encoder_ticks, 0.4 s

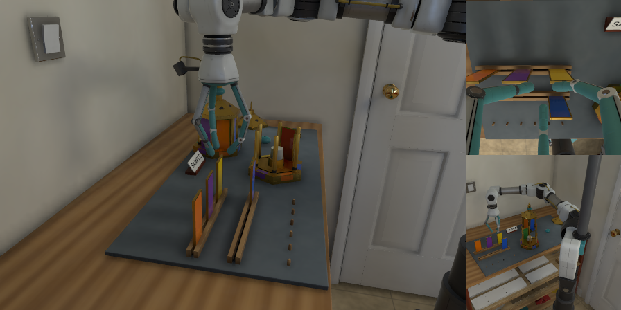R joints 99 49 -103 71 -82 86 0, 618 -314 164, -1 1 -100, -93 -36 1, 34, tips 0 -23 199, 20 11 199, -20 12 199. Torso joints 416. Base. Camera 915 326 441, -42 -82 -38, -89 45 2
3180,2601,873,2852,1117,3029,2047,34,0,-23,199,20,11,199,-20,12,199,416,0,0,2048

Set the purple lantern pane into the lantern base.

3126,2509,875,2749,1107,2982,2038,33,0,-23,199,20,11,199,-21,12,199,416,0,0,2048
